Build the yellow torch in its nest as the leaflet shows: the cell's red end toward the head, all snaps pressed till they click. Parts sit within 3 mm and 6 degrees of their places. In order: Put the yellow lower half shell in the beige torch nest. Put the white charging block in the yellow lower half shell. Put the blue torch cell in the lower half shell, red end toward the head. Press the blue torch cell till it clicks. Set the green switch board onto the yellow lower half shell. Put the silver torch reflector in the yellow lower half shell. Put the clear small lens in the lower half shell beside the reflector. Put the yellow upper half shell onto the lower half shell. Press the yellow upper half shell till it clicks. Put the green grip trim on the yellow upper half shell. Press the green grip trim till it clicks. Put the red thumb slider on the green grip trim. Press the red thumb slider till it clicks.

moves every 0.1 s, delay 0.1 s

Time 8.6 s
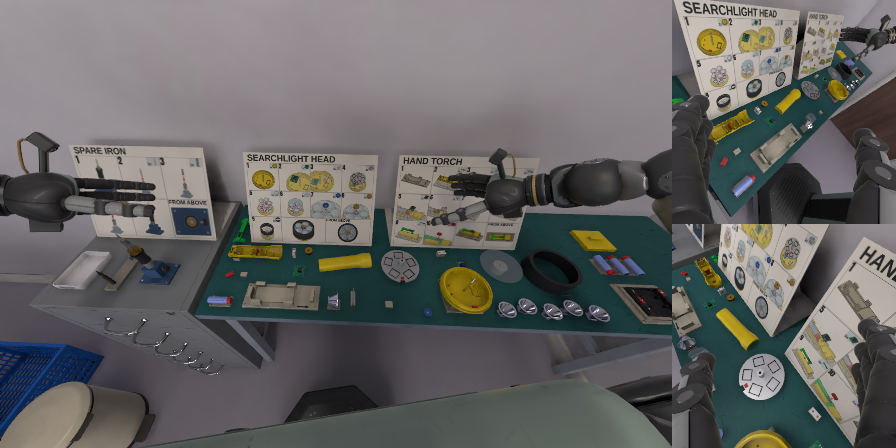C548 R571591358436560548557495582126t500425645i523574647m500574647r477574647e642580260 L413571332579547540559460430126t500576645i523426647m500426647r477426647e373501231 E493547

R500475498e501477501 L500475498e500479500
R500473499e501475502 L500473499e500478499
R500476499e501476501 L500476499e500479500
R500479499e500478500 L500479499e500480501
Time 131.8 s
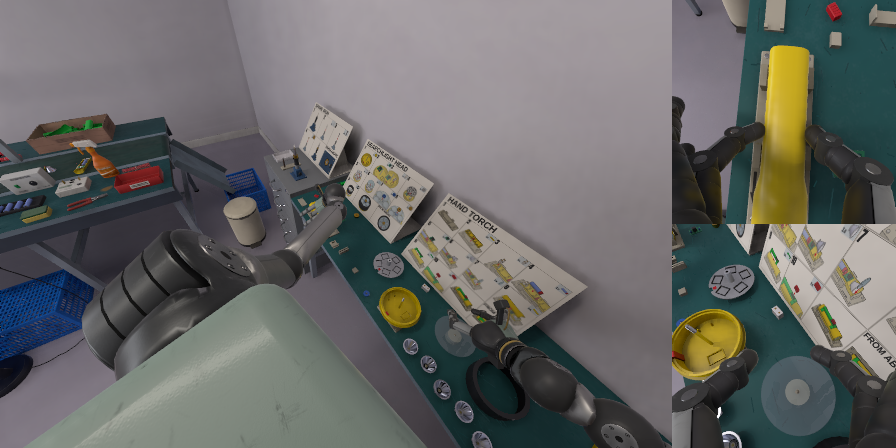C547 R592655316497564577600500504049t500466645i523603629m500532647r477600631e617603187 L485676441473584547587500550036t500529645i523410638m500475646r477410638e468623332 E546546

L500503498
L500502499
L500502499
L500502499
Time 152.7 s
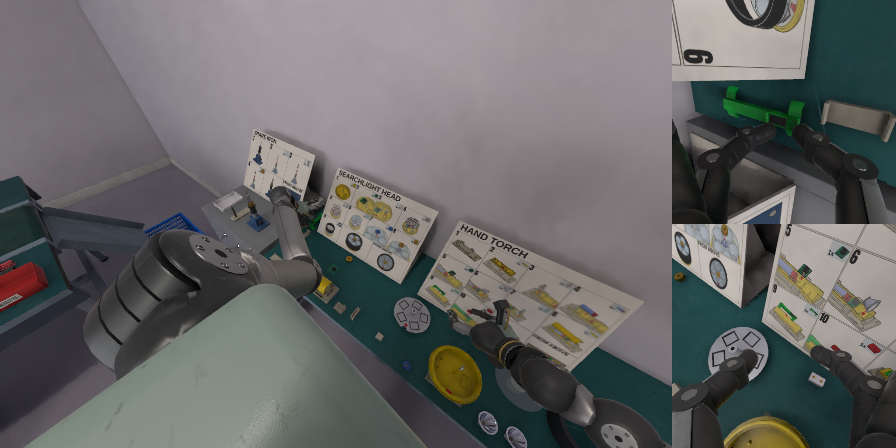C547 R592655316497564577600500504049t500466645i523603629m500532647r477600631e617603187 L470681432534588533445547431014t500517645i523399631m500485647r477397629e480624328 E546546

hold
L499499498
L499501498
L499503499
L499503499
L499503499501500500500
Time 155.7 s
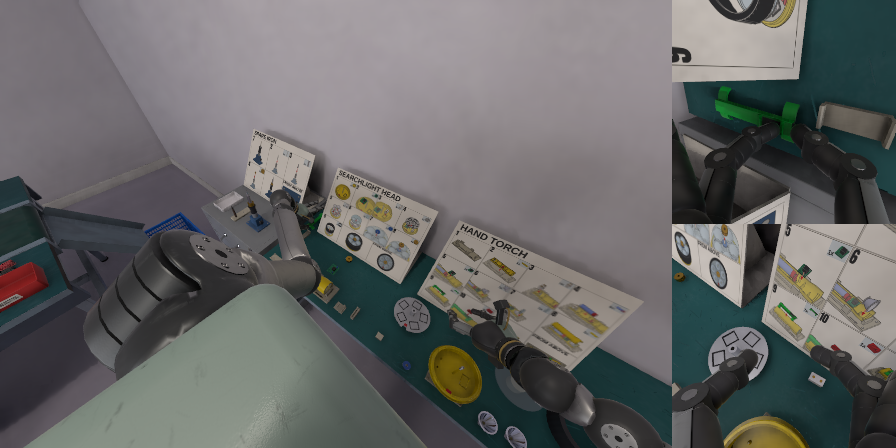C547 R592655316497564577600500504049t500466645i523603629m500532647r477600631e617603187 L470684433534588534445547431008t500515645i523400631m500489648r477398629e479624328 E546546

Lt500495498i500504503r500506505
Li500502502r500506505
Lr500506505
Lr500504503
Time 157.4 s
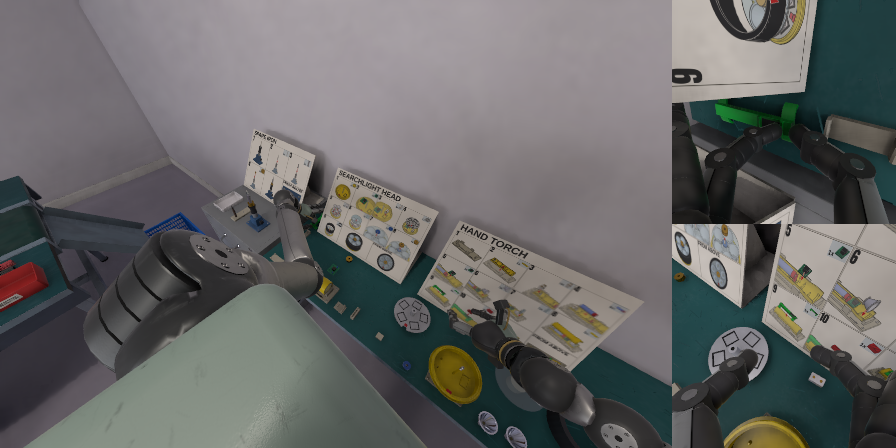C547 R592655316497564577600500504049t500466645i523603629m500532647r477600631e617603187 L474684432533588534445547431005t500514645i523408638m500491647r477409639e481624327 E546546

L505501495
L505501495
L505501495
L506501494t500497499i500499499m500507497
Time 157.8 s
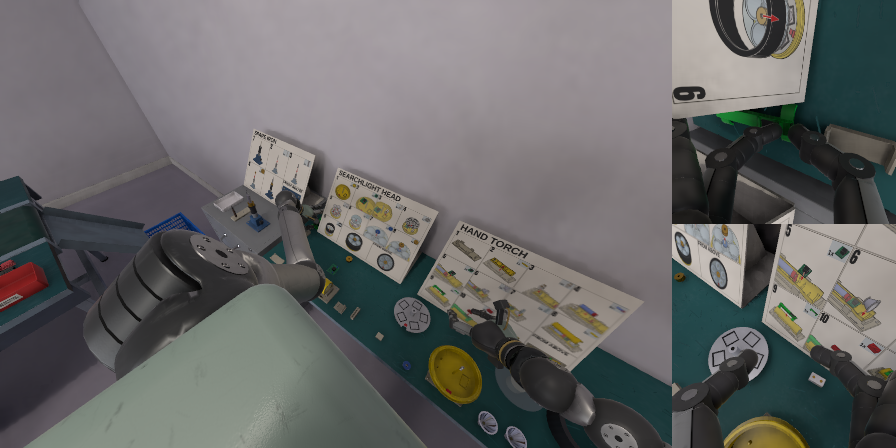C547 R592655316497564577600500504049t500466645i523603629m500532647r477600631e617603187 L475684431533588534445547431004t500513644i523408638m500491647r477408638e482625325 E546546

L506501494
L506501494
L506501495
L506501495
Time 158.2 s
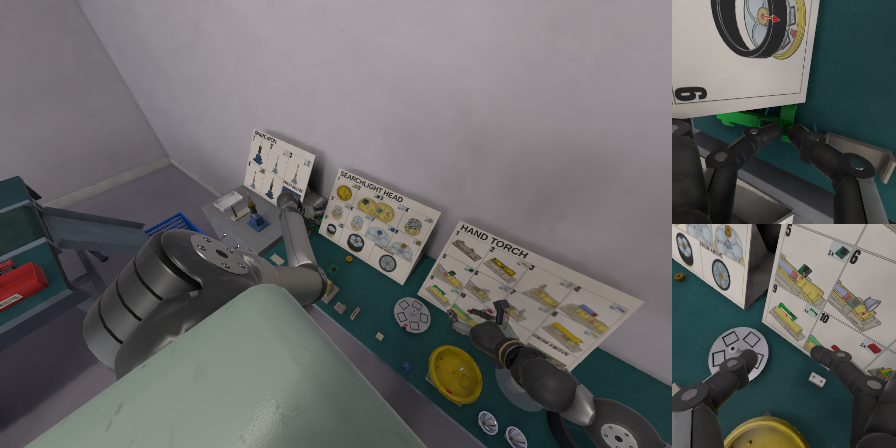C547 R592655316497564577600500504049t500466645i523603629m500532647r477600631e617603187 L477684429534588534445547431003t500513644i523409639m500491646r477408638e484626323 E546546

L506501495
L506501494
L506501494
L506501494
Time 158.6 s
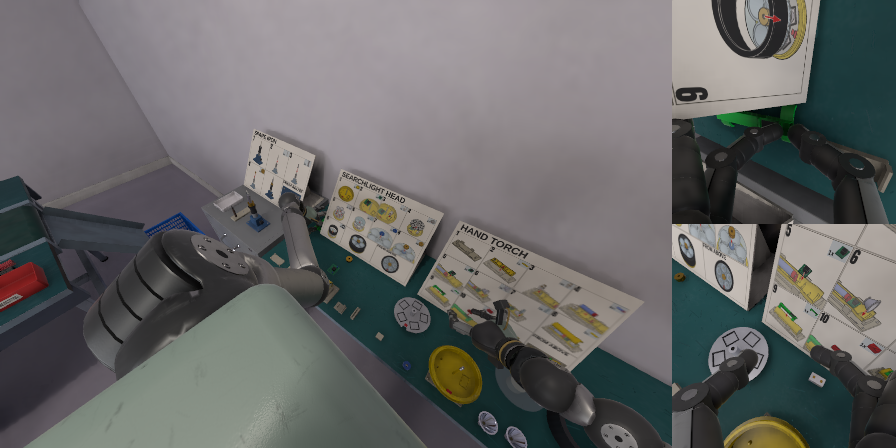C547 R592655316497564577600500504049t500466645i523603629m500532647r477600631e617603187 L479684428534588534445548431003t500513644i523410639m500492646r477408638e485626322 E546546

L505501495
hold
hold
hold
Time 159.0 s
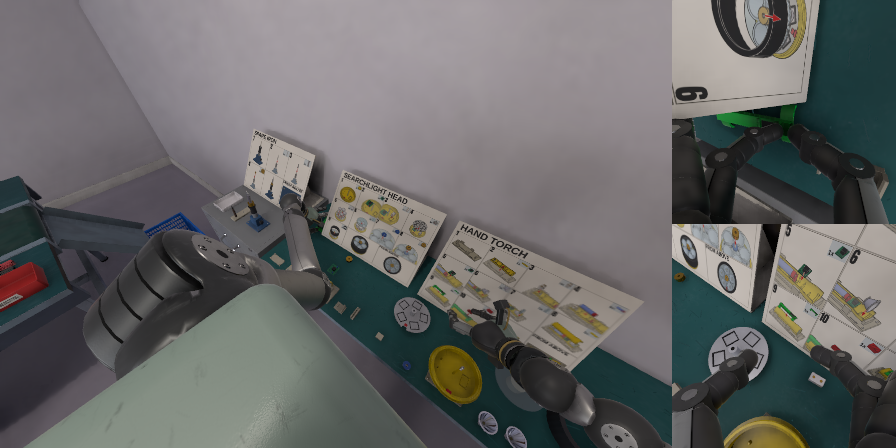C547 R592655316497564577600500504049t500466645i523603629m500532647r477600631e617603187 L480684427534588534445547431003t500513644i523410639m500492646r477408638e486627320 E546546

L503501496m500505498
L505502495i500496497r500498498
L502502493499497500500r500497498
L499501492499494500500m500504499
L497501491500492500500t500498500i500496497r500496497
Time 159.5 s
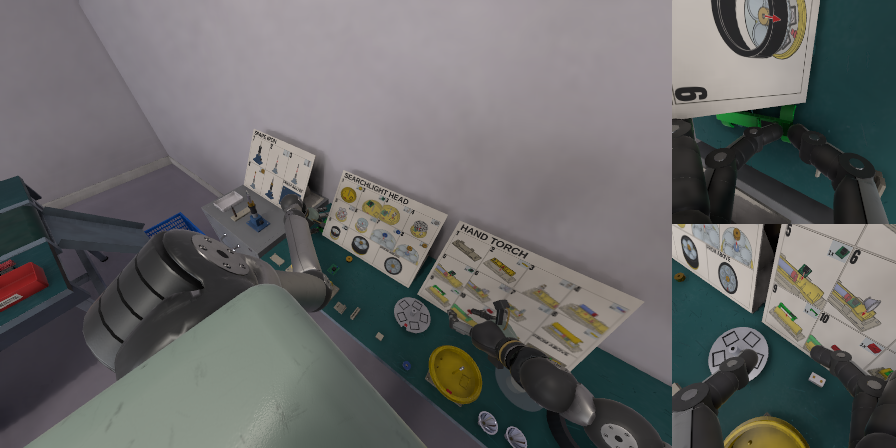C547 R592655316497564577600500504049t500466645i523603629m500532647r477600631e617603187 L481684426533588534447547430003t500512644i523409639m500491646r477409639e487627319 E546546

L496501491500492501500m500505498
L496502490500492501500i500496497
L496503489500493500500r500498498
L497503492499496500500t500501500
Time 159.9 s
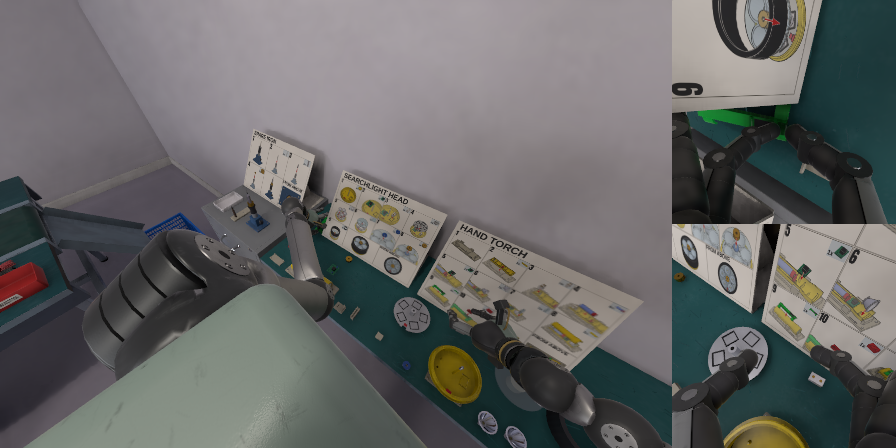C547 R592655316497564577600500504049t500466645i523603629m500532647r477600631e616603187 L480684423528588538455548424004t500510644i523408638m500488647r477407637e488629314 E546546

hold
Lm500507498r500496497
L499500500500500500500
Li500498498
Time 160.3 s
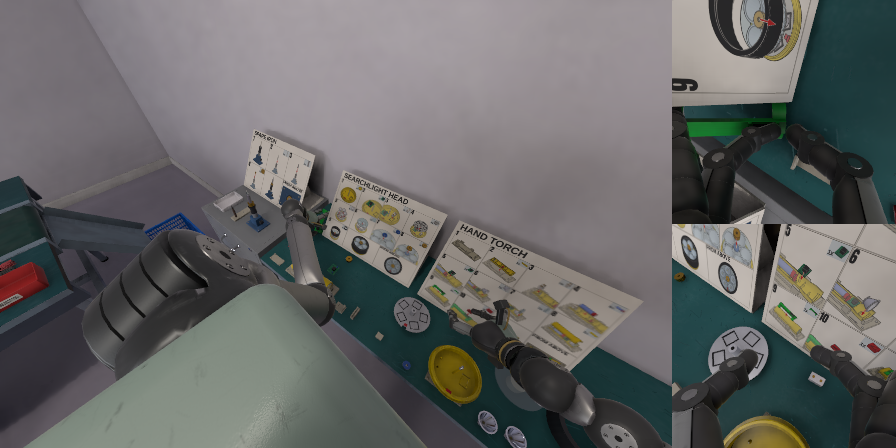C546 R592655316497564577600500504049t500466645i523603629m500532647r477600631e616603188 L479683422527588540458548423003t500511644i523406637m500490646r477409638e488630312 E546546

hold
hold
hold
L500501500499500499500
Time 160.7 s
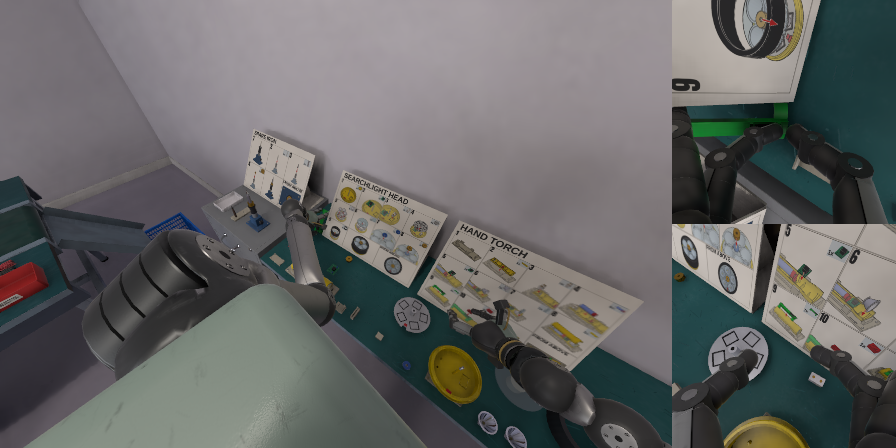C547 R592655316497564577600500504049t500466645i523603629m500532647r477600631e616603187 L479683422527588540457548423002t500511644i523408638m500491646r477407637e489630312 E546546

L500501502499501498500
L501502502498501498500
L501502502498501498500
L501503503498502498500
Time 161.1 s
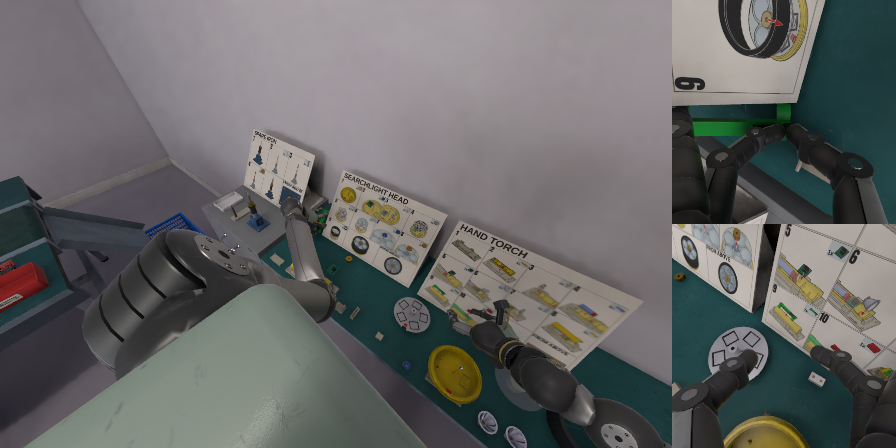C546 R592655316497564577600500504049t500466645i523603629m500532647r477600631e616603187 L480683423530587538458548423000t500511644i523409639m500494645r477407637e489629314 E546546

L502503503498502497500m500502500
L501504503498501497500
L501503502498501498500i500493495r500497497
L500500501497502498500t500505500i500492494m500497500r500496497
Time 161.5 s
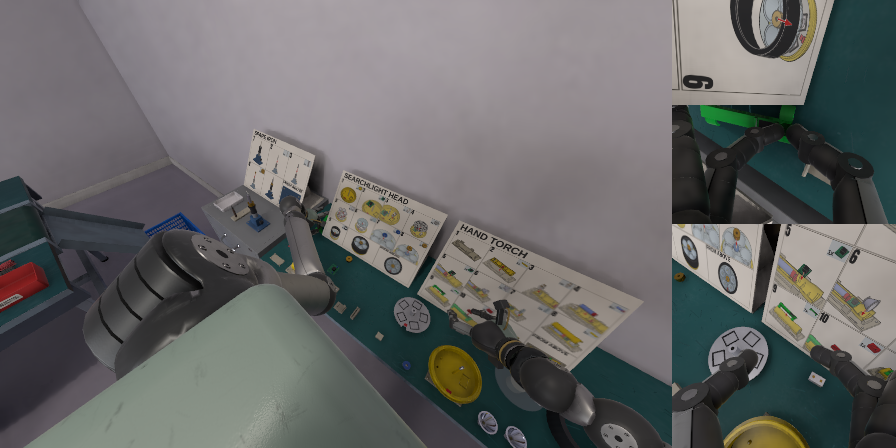C547 R592655316497564577600500504049t500466645i523603629m500532647r477600631e616603187 L480684425534587536458548423001t500511644i523409638m500492646r477407637e489627318 E546546

L499496500495503497500t500515501i500495496m500486501r500492494
L498493501494503497500t500521501i500496497m500478501
L498491502494502498500i500495495m500480501r500496497
L501493503491502500500t500511500i500494495r500496496
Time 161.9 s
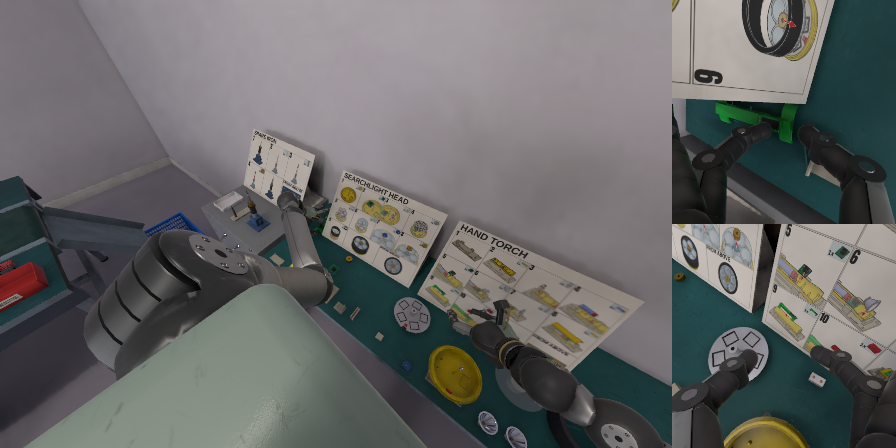C547 R592655316497564577600500504049t500466645i523603629m500532647r477600631e617603187 L480682425538588528457544421031t500525645i523402634m500477647r477402633e487625322 E546546

L503495505489501502500r500496496
L502496506488500504500
L503498506487500504500r500498498
L503498506487501504500
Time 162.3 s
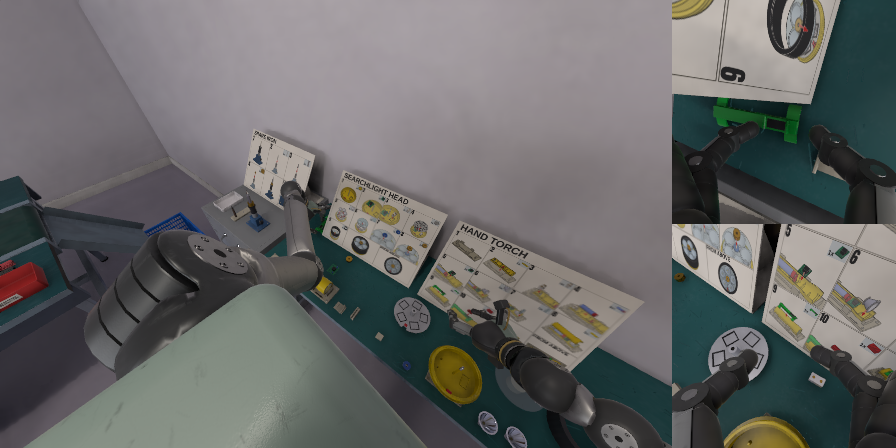C547 R592655316497564577600500504049t500466645i523603629m500532647r477600631e617603187 L481681427535593513455529416046t500533645i523397629m500469647r477398629e481622330 E546546

L502499505488501504500
hold
hold
L500498498500500500500
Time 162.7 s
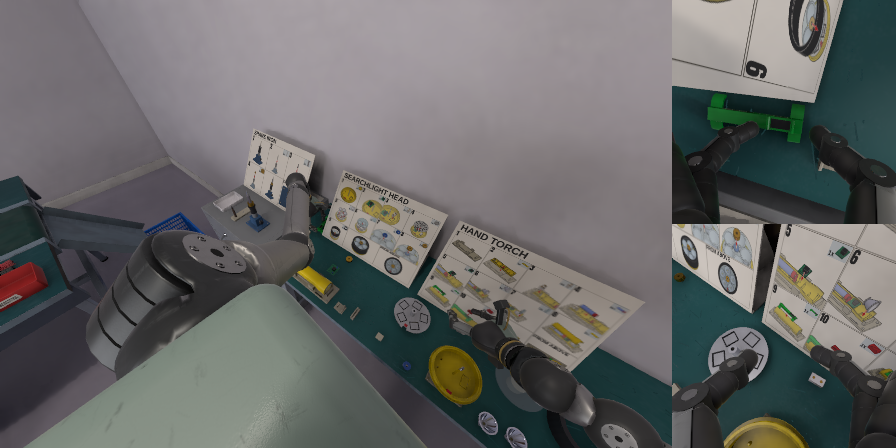C547 R592655315497564576600500504049t500466645i523603629m500532647r477600631e617603187 L482681429531595500453515413046t500533645i523397629m500469647r477398629e475615339 E546546

hold
hold
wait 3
L501499498
hold
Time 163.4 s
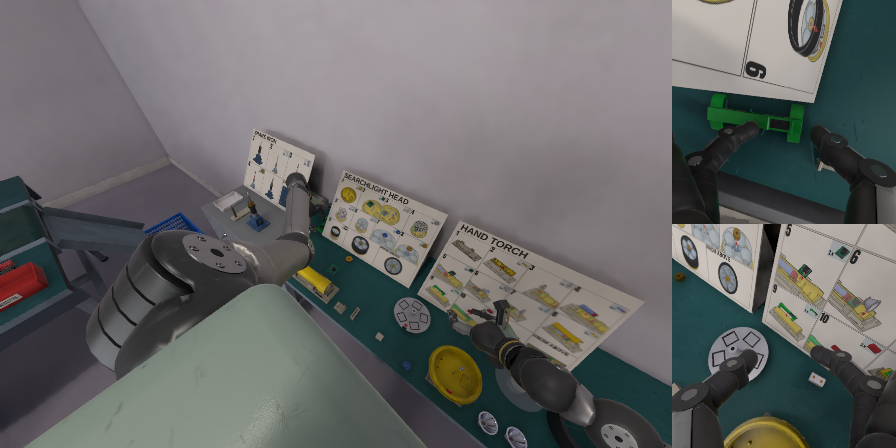C547 R592655316497564577600500504049t500466645i523603629m500532647r477600631e617603187 L482681429531595500453515413046t500533645i523397629m500469647r477398629e475615340 E546546

hold
L500498499
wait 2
L500500499
L501502499501501499500
L501502499502502499500
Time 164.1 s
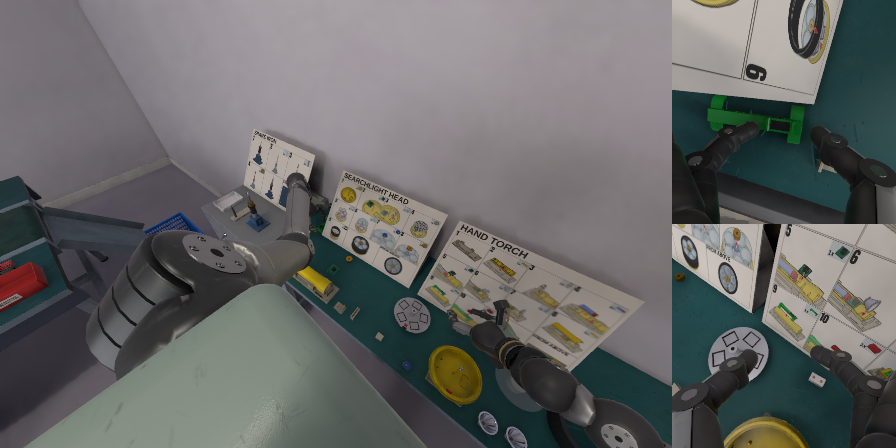C547 R592655316497564577600500504049t500466645i523603629m500532647r477600631e617603187 L483681429531595500453515413046t500533645i523397629m500469647r477398629e475615340 E546546

L501502499502502499500
L500502499502502499500
L500502499502502499500
L500503499502502500500
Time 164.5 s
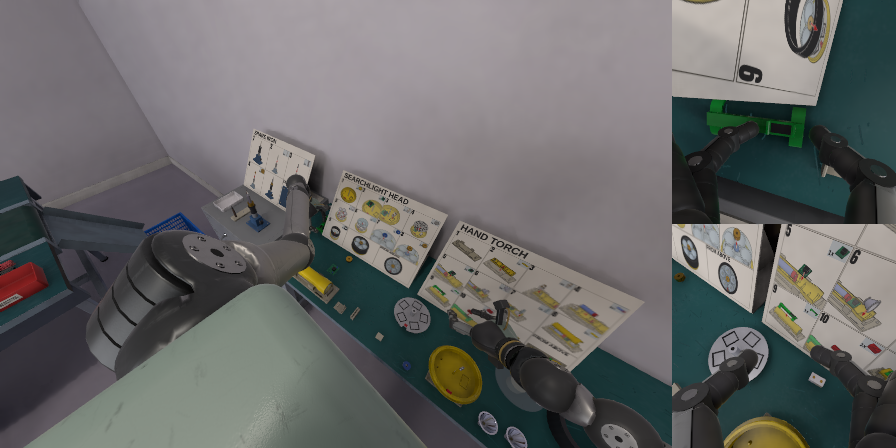C547 R592655316497564577600500504049t500466645i523603629m500532647r477600631e617603187 L483683429533594501450518415046t500533645i523397629m500469647r477398629e475615339 E546546

L500503499502501500500
L500502499
L500498499500500500500
Lm500499500
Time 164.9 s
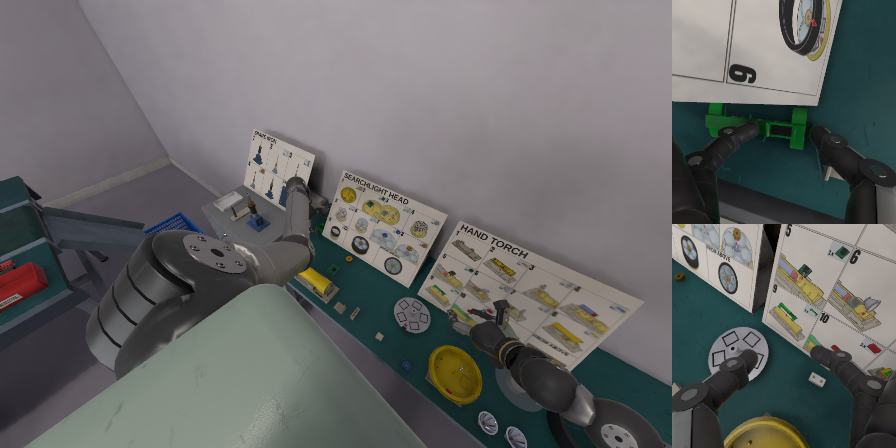C547 R592655316497564577600500504049t500466645i523603629m500532647r477600631e617603187 L483684429533594503449520416046t500533645i523397629m500469647r477398629e475616339 E546546

hold
hold
hold
hold
L499499499
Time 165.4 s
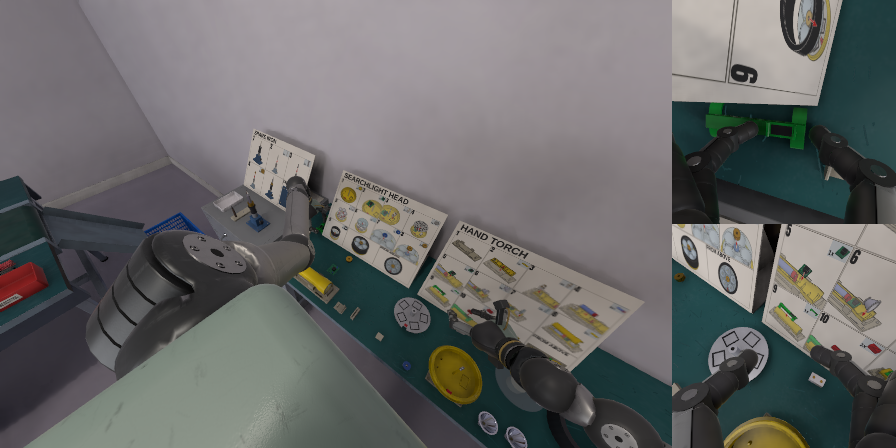C547 R592655316497564577600500504049t500466645i523603629m500532647r477600631e617603187 L483684429533594502449520416047t500533645i523397629m500468647r477398629e475616339 E546546

Lt500498500m500502500
Lt500495500m500506500
hold
Lt500495500m500506500
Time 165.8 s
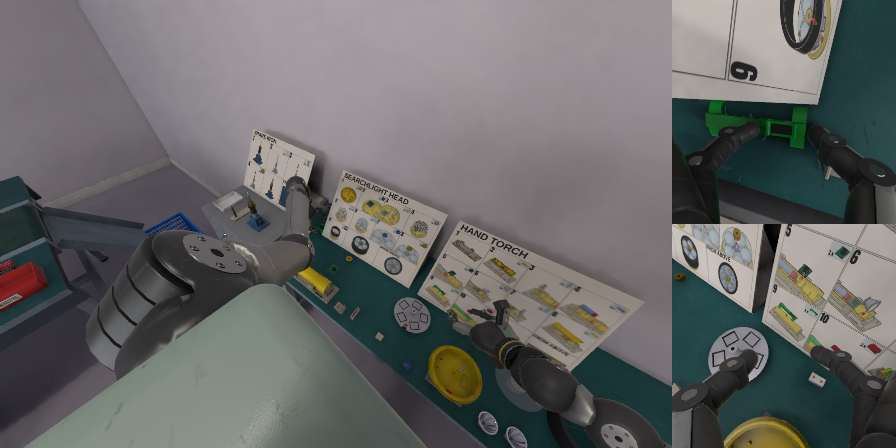C547 R592655316497564577600500504049t500466645i523603629m500532647r477600631e617603187 L483684429533594502449520416043t500531645i523397629m500470647r477398629e475615339 E546546

Lt500499500m500503499
Lt500497499i500502502m500506498r500503503
Lt500497499i500504504r500504504
Lt500496499i500505504m500505499r500506505
Li500504504r500506505
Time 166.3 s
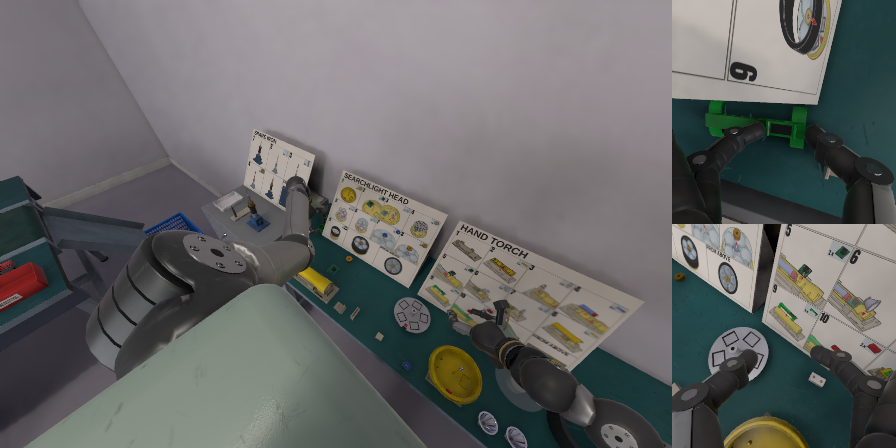C547 R592655316497564577600500504049t500466645i523603629m500532647r477600631e617603187 L483684429533594502449520416035t500528645i523399630m500476646r477399631e475615339 E546546

Li500504503
Lm500503500r500504503
L500499498t500497500
L498499496m500503500
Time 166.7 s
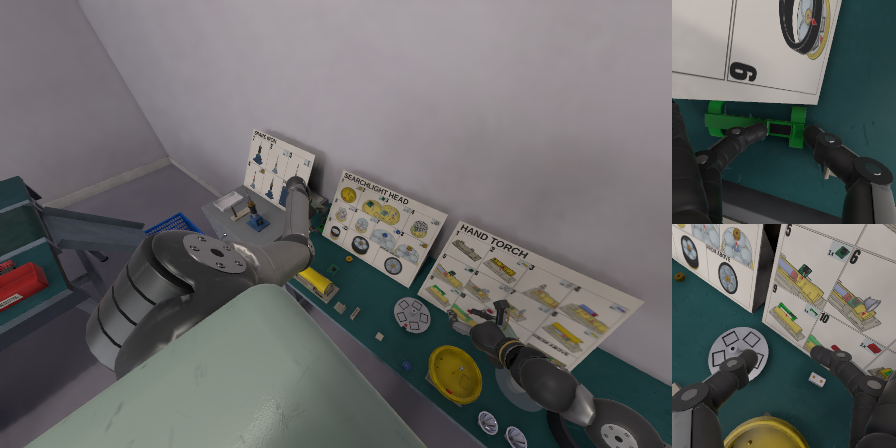C547 R592655316497564577600500504049t500466645i523603629m500532647r477600631e617603187 L483684429533594502449520416032t500527645i523406637m500477646r477405636e475615339 E546546

L495499494t500496499m500504499r500502501
L494500492t500496499m500505499r500503502
L494500491500498500500t500496499i500497498m500505499r500503502
L495500490500496500500r500504502
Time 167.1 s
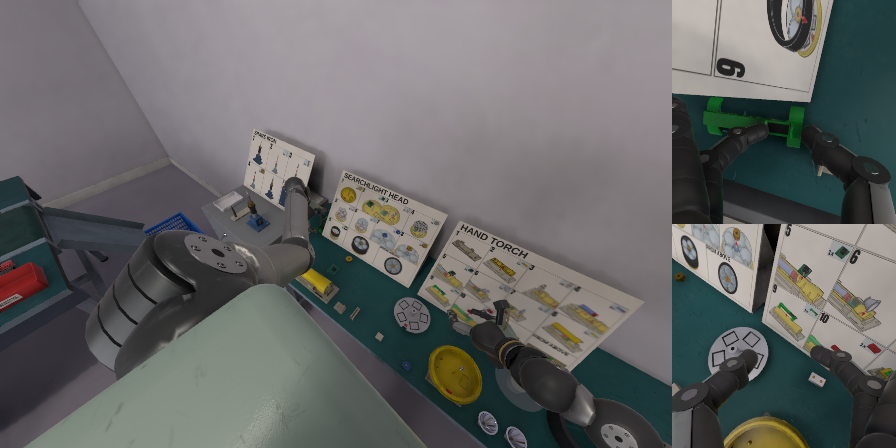C547 R592655316497564577600500504049t500466645i523603629m500532647r477600631e616603187 L481684428533594503449520416028t500524644i523409638m500478646r477408638e475617337 E546546

L496500489500495500500r500503502
L497500489500494500500t500498500i500499499r500503502
L498500488500494500500m500505499r500501501
L498500488499493500500t500499500i500499499m500504499r500500499
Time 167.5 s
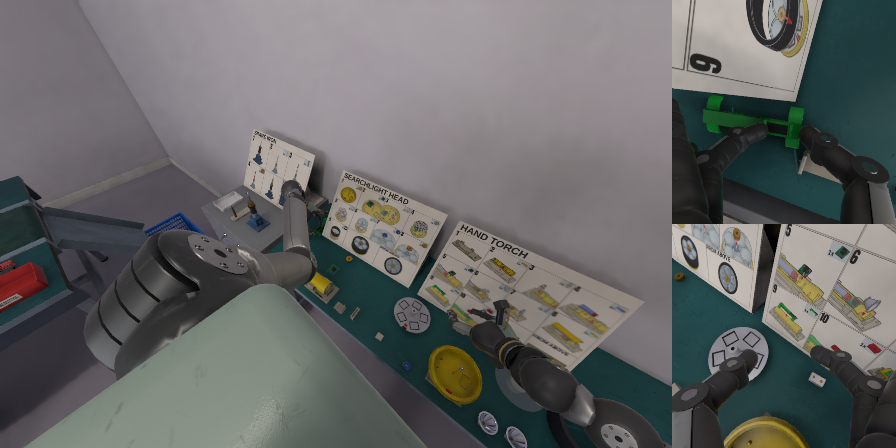C547 R592655316497564577600500504049t500466645i523603629m500532647r477600631e617603187 L479684424533594506455521413028t500523644i523406637m500478646r477412640e477621332 E546546

L498500488499493500500i500500499m500503500r500498498
L499500488500493500500t500501500r500495497
L499500488500493500500m500502500r500494496
L499500488499492500500i500498499r500494497
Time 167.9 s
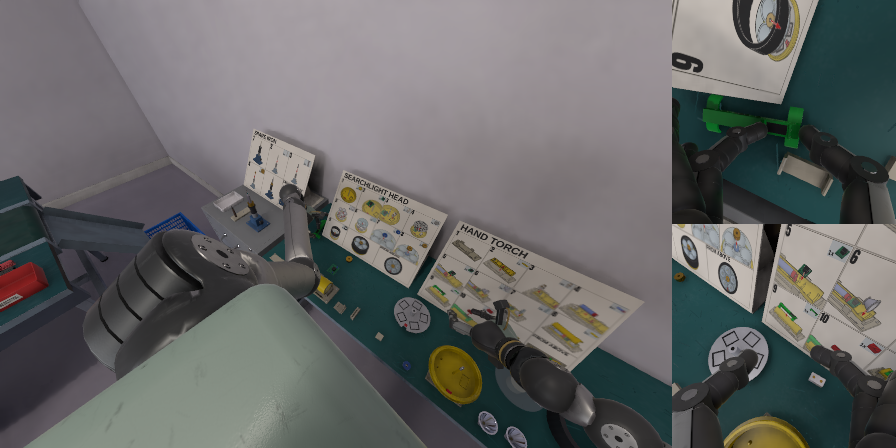C547 R592655316497564577600500504049t500466645i523603629m500532647r477600631e617603187 L478684420532594509464521409028t500523644i523407637m500477646r477411639e479625326 E546546

L499500488499492500500i500497498r500495497
L499500488500493500500t500502501i500491493m500499500r500491493
L499500488500494500500r500493494
L500500492
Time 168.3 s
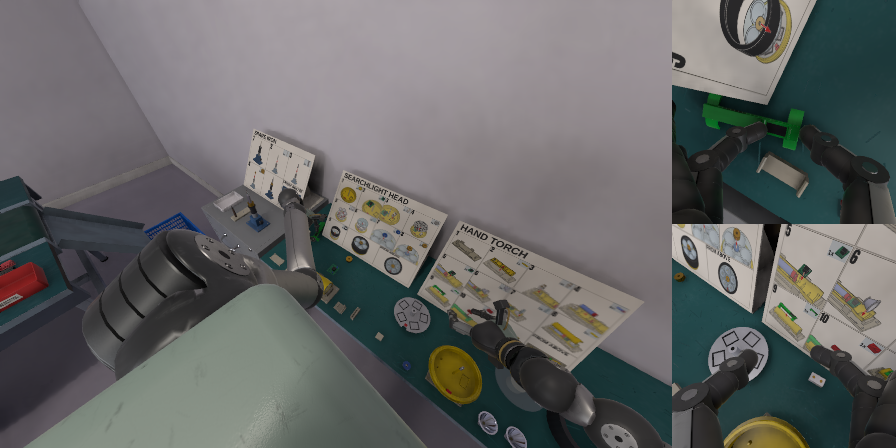C547 R592655316497564577600500504049t500466645i523603629m500532647r477600631e617603187 L478684415531594512475521405030t500524644i523403634m500476647r477402633e481628320 E546546

Lm500501500
L500500499m500502500
L499499499500501500500t500497500m500501500
L498499499500506500500t500498499m500503499
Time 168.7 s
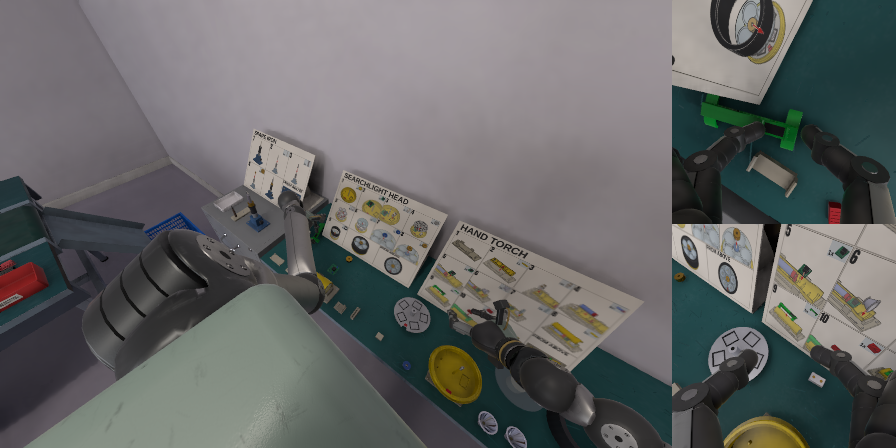C547 R592655316497564577600500504049t500466645i523603629m500532647r477600631e617603187 L478684413531594513477521405033t500525645i523398629m500475647r477399631e482629318 E546546

L497499499500509500500t500496499i500504503m500506499r500501500
Li500505504r500502502
L499499498i500505504r500503502
L499499496500497500500t500497499i500504503m500504499r500501501
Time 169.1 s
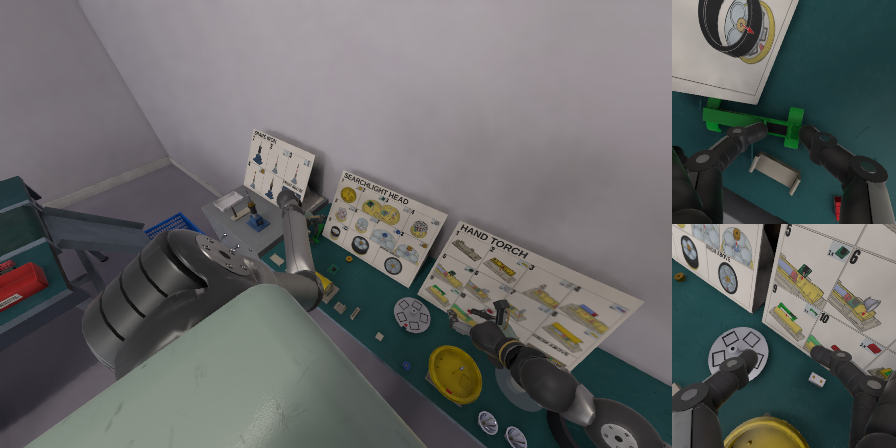C547 R592655316497564577600500504049t500466645i523603629m500532647r477600631e617603187 L477684413532594510469521407028t500523645i523401632m500477646r477402634e481628320 E546546

L498500493500493500500i500504503
L497500491500492500500i500504503r500499499
L497499490500493500500t500498500
L497499490500494500500i500503503m500505499
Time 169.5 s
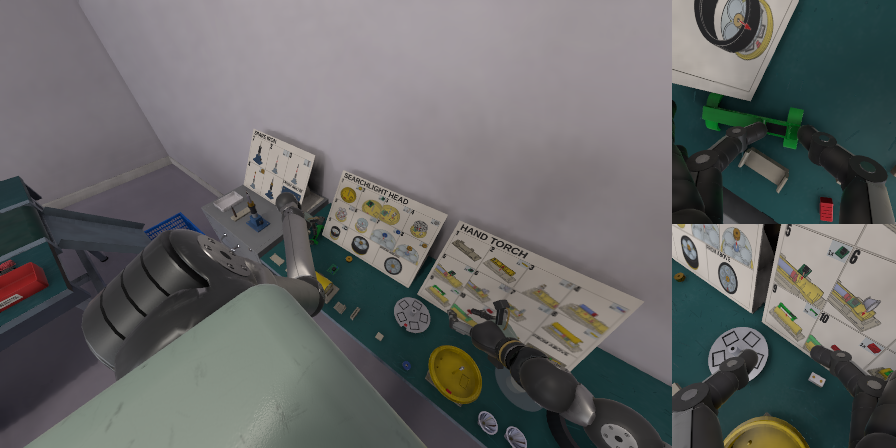C547 R592655316497564577600500504049t500466645i523603629m500532647r477600631e616603187 L476684411531594513478521405027t500522644i523406635m500477646r477404635e482630316 E546546

L497500491500494500500i500503502r500502501
L497500491500494500500r500503502
L498500491500494500500i500502501m500505499r500504503
L498500491500495500500r500504502
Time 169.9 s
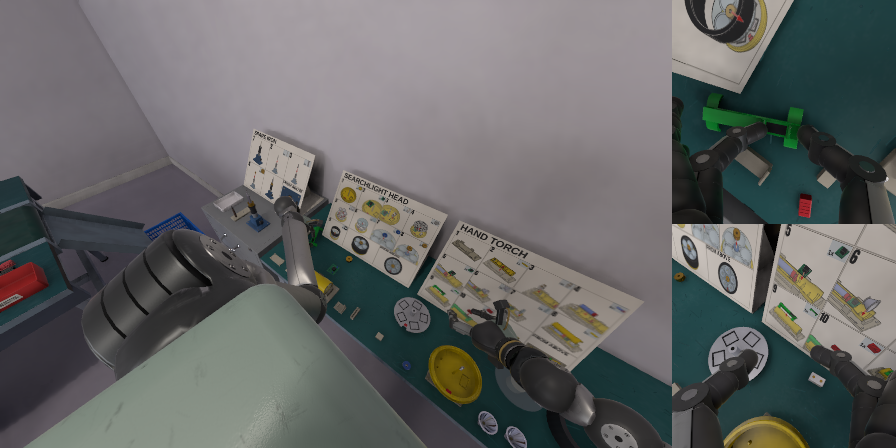C547 R592655316497564577600500504049t500466645i523603629m500532647r477600631e617603187 L475684407530594516487521403027t500521644i523409638m500477647r477406636e483632312 E546546

L498500492500497500500
hold
hold
hold
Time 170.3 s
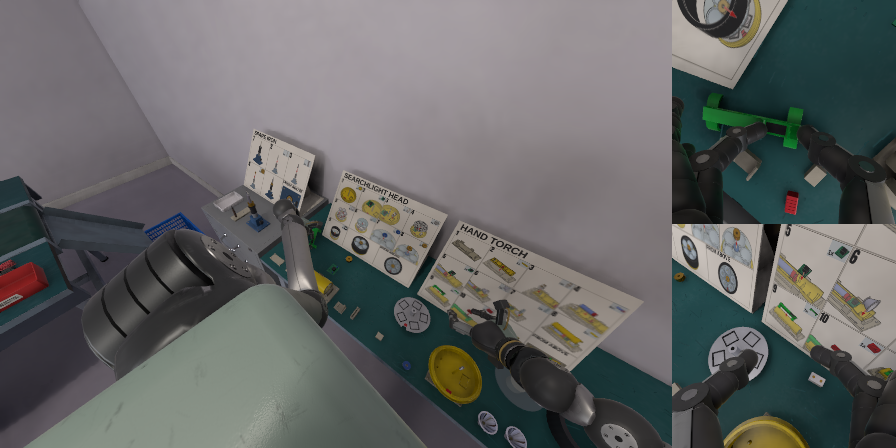C547 R592655316497564577600500504049t500466645i523603629m500532647r477600631e617603187 L475684405529594518491521403027t500521644i523409638m500477647r477410638e484633309 E546546

Lr500499500
Lt500501500i500496497m500503499r500496498
Lt500505500i500491494m500499499r500491494
Lt500507501i500489492m500497500r500490493
Li500492494r500492493
L500499499500499500500t500504500m500497500
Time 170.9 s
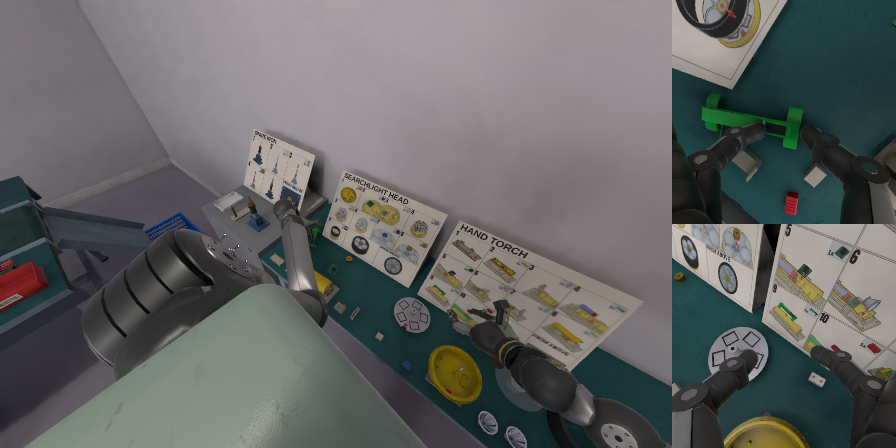C547 R592655316497564577600500504049t500466645i523603629m500532647r477600631e617603187 L475684405529594518490521403032t500526645i523400631m500476646r477400631e484633309 E546546

L500497499m500497501r500498498
L500492500500500500500t500501500m500497501r500496496
L499486500500499499500m500499500r500496496
L499484500499494498500m500501500
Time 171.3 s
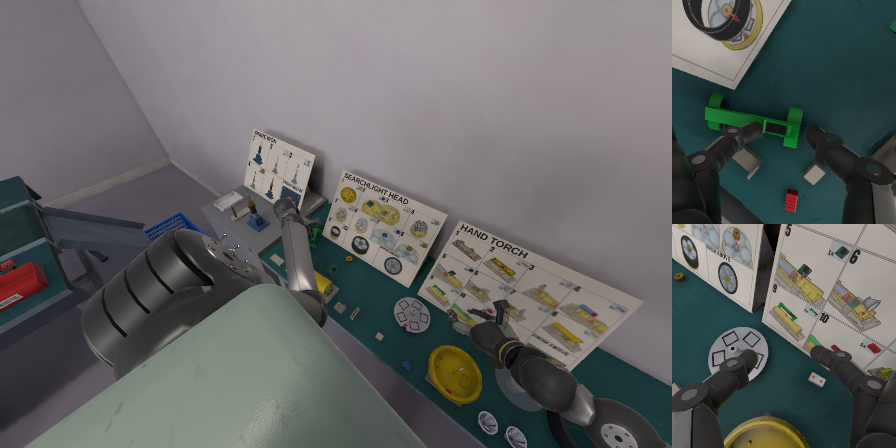C547 R592655316497564577600500504049t500466645i523603629m500532647r477600631e617603187 L475682405529594518491521403038t500528645i523398630m500473647r477400632e484633308 E546546

L499486499498488496500r500496496
L499488499497485495500r500496496
L500489499497484494500t500497500m500502500r500497497
L500490500498483494500t500498500
